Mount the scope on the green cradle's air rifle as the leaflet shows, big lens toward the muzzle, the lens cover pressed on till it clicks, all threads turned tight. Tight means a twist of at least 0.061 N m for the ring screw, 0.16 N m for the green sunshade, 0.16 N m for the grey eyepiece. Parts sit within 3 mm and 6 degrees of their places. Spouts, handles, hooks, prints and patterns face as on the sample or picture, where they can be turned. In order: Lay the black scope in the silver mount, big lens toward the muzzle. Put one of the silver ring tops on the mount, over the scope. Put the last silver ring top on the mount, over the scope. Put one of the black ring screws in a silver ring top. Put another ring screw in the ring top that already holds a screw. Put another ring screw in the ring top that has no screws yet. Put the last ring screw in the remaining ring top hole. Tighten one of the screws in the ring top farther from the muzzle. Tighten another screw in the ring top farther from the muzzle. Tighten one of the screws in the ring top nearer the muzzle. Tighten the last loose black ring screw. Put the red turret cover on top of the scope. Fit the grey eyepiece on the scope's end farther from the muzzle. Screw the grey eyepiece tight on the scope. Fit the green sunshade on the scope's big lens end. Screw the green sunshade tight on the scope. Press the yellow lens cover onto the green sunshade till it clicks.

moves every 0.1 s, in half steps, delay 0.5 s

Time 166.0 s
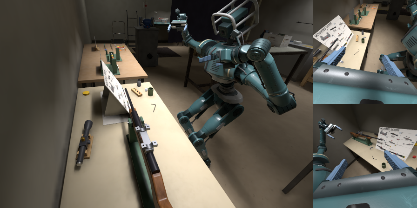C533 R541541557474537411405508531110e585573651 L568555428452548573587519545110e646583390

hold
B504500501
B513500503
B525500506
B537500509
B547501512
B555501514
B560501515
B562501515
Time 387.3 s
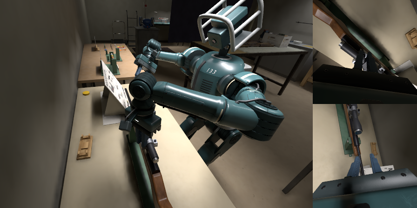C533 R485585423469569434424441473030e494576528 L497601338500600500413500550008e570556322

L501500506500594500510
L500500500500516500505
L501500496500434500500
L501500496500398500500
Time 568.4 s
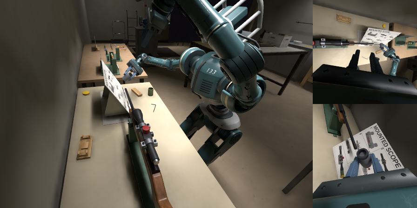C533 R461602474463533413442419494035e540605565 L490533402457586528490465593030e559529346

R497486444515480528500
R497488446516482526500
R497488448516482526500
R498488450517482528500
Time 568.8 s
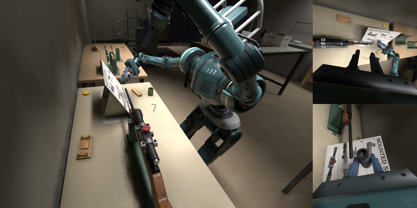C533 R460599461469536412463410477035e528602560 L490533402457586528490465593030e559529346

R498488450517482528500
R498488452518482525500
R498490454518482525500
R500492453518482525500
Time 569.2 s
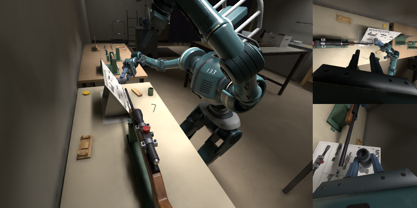C533 R460596448474541412486409462035e516606550 L490533402457586528490465593030e559529346

R499492456518484525500
R499492458520484525500
R499494460520482525500
R499496460520482525500
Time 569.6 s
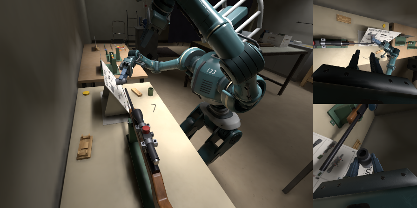C533 R459594437477547415511415449035e507605539 L490533402457586528490465593030e559529346

R499498460520482525500
R500498462520482525500
R500500464522484525500
R500500465522484523500
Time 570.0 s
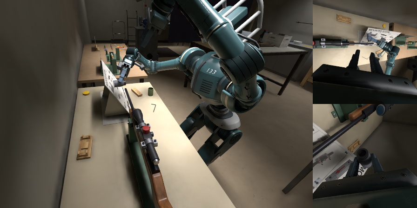C533 R459592428478556420535428440035e499602529 L490533402457586528490465593030e559529346

R501502467522482523500
R501504467524482522500
R501506467524484522500
R501508469524484520500
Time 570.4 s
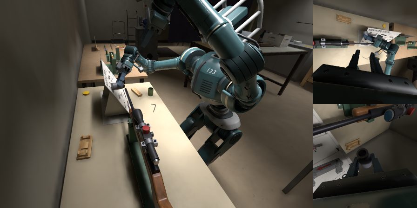C533 R459592419477564427555447436035e494597519 L490533402457586528490465593030e559529346

R500510476521484519500
R501508480517486515500
R500506486512492510500
R501502492507496507500
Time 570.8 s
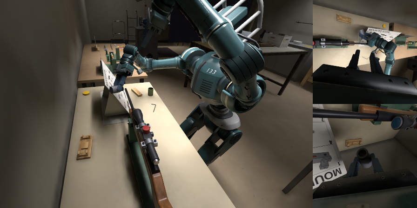C533 R459593412474572436571470437035e490591510 L490533402457586528490465593030e559529346

hold
hold
R500500500500500500500
hold
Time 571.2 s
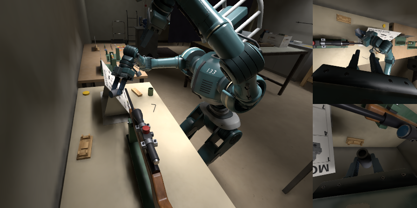C533 R459595407471577443580487442035e489587503 L490533402457586528490465593030e559529346

hold
B501503503
B502508509
B503513516
B504519522
B506524527
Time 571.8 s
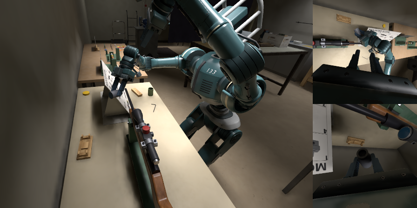C533 R459595406471578444581489442035e488587503 L490533402457586528490465593030e559529346

B507527531
B507530535
B507533538
B507535540
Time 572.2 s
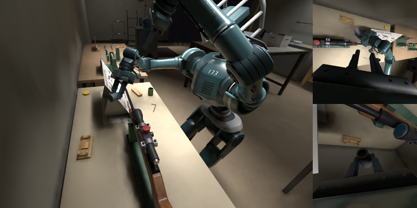C533 R462595395473578443583489446035e487587492 L493533392456586526485465592030e565529339

B508536541
B508536541
B508534540
B507532537
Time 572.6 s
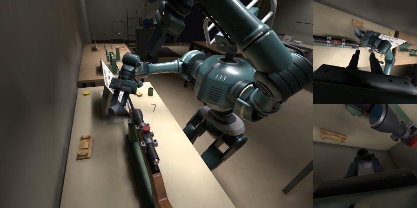C533 R470595367480578440589489455035e485587467 L501533368453586521476465590030e578529322

B506529534
B506525530
B505521525
B504517519
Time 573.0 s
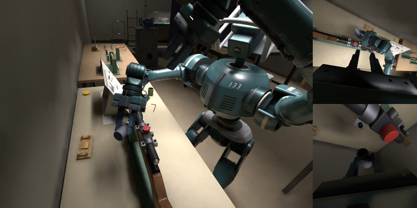C533 R484595336487578438594489467035e486587436 L515533340451586515465465587030e597529305

B503512513
B502506507
hold
hold
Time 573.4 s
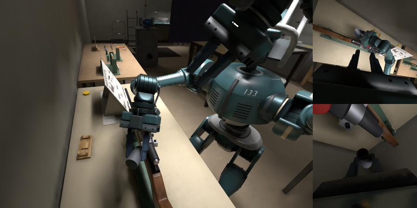C533 R497595314493578438596489476035e489587414 L527533321450586510457465583030e612529294

hold
hold
hold
hold
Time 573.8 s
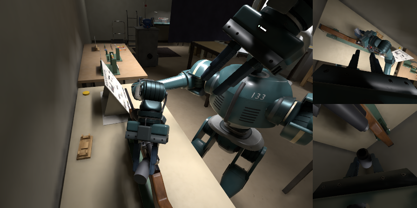C533 R501595308495578437597489478035e490587408 L531533316449586509454465582030e616529291

R509494503
R519484503496502503500
R535470504495502505500
R550462508493504507500
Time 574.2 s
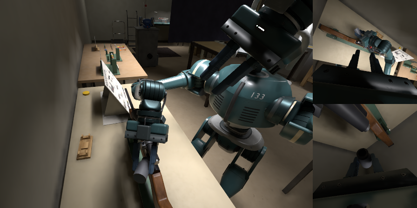C533 R501595308495578437597489478035e490587408 L530533316450586509454465582030e616529291

R567454511491506510500
R579448509492506511500
R586452508492506513500
R590462505490506516500
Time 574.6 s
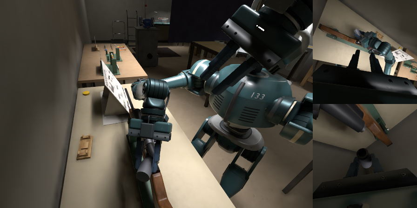C533 R505592309493576436597490477035e490586408 L530533316450586509454465582030e616529291

R593474499493506517500e528470439
R592488495495506519500
R589508487498504523500
R580528483502502524500e547454440
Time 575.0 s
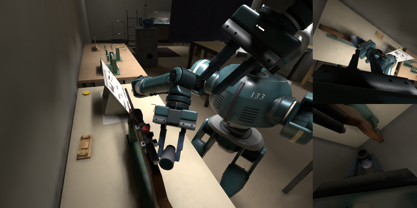C533 R521581311483571431596497473035e492579402 L530533316450586509454465582030e616529291

R565548477508498523500e545448452
R544564472512496524500e540460461
R516572473516492524500
R492572477522490523500
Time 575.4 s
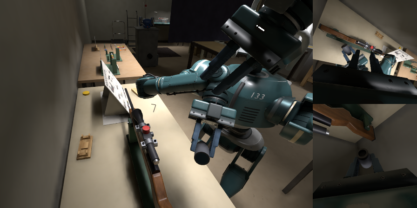C533 R542579310470564429595510469035e500572387 L530533316450586509454465582030e616529291

R471568484525486518500
R456558489525484516500
R440544496525484516500
R432532503527482516500
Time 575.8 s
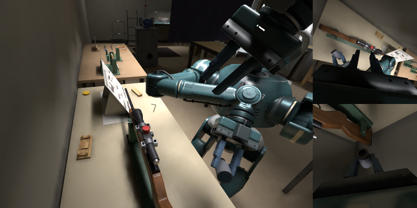C533 R552592305459563433591531473035e508564378 L531533316450586509454465582030e616529291

R426522508527482514500
R423514513524482512500
R423506515524482510500
R426500516522482509500
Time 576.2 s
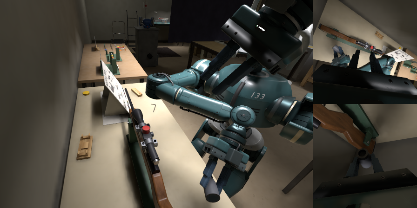C533 R542605302457569441588547491035e506566380 L530533316450586509454465582030e616529291

R436496517517486507500
R450494514513490506500
R467496509509494505500
R483498505504496501500
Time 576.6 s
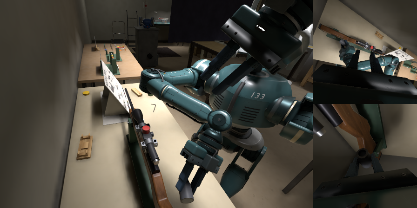C533 R526609304458575450582555514035e499564389 L530533316449586509454465582030e616529291

R492498503502498502500
hold
R502498500500500500500
hold
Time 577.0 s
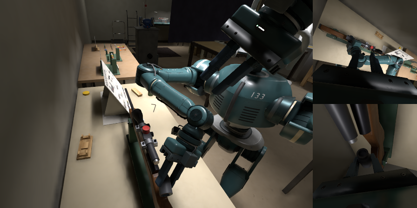C533 R514608307459579454578556526035e496562396 L530533316450586509454465582030e616529291

hold
R500500500
hold
hold
R495502509e493510509
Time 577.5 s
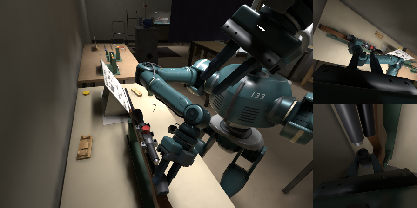C533 R513608308459579455578556528035e495562396 L530533316450586509454465582030e616529291

R491504520502500500500
R488504524
R490502524
R493500519500500502500
R496498513
R501496508
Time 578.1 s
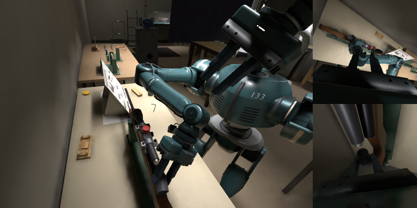C533 R512608310459579455578556528035e494563398 L530533316450586509454465582030e616529291

R505492505
R504490501495496497500
R504492501489490496500
R506490501483488495500
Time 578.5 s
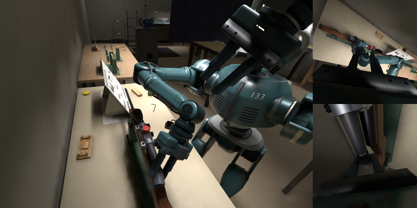C533 R511608314458579455577557528035e493563402 L530533316450586509454465582030e616529291

R506490501481486493500
R506490501481486493500
R504492501481488495500
R503494504487492496500
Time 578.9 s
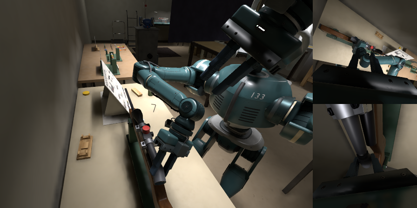C533 R511607314462578451577556529035e491563405 L530533316450586509454465582030e616529291

R499496506496496499500
R498500511
R496502513
R494500515500500500500
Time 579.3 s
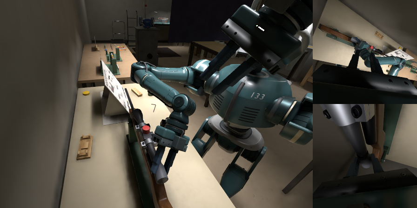C533 R512606314471571436578557528035e488567413 L530533316450586509454465582030e616529291

R494500511
R495502509
hold
hold
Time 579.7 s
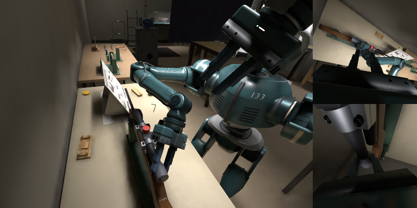C533 R512606316473570434577557529035e487568416 L530533316450586509454465582030e616529291

R495502507499502508500
R495502507495502517500
R495500507492500526500e503494493
R497500505491502530500e504478489
R498500502490502528500e508468485
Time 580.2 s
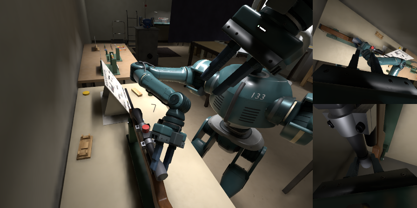C533 R512606316474570433577557529035e487568418 L531533316449586509454465582030e616529291

R500500500494502523500e509472480
R501500494496502513500
R502500489
R504500489
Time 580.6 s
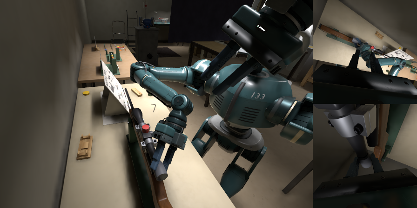C533 R512605316464562430568569525035e487566416 L531533316449586509454465582030e616529291

R502500489
hold
hold
hold
